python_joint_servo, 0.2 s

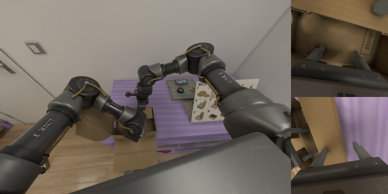R joints 91 16 -109 104 -62 -8 95, 493 -73 103, 9 16 -98, 98 -16 7, 82. L joints 82 -14 -124 110 -72 -37 28, 374 -19 18, 36 -6 -93, -16 -99 0, 89. Torso joints 778. Base. Head -15 50. Camera 121 -20 670, 62 -17 -76, -26 -97 0
right.servo_j([1.585, 0.282, -1.905, 1.809, -1.079, -0.144, 1.656])
right.gripper.move(0.082)
left.servo_j([1.433, -0.250, -2.161, 1.913, -1.258, -0.642, 0.480])
left.gripper.move(0.089)
torso.move(0.778)
base.move(0.000, 0.000, 0.000)
head.move(-0.261, 0.871)

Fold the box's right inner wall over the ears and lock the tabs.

right.servo_j([1.574, 0.279, -1.900, 1.744, -1.076, -0.061, 1.602])
left.servo_j([1.416, -0.246, -2.175, 1.884, -1.240, -0.657, 0.459])
